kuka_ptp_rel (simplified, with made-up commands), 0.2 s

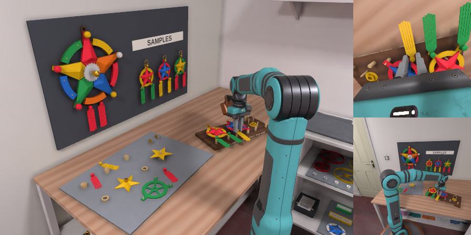R joints 66 -2 113 -1 76 -29, 274 -484 64, -6 9 -99, 60 80 4, 20. Camera 85 719 708, 36 -82 -44, -92 -39 -1

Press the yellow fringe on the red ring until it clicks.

PTP_REL {A1 0.00, A2 -0.25, A3 -0.82, A4 0.00, A5 1.06, A6 -0.02}
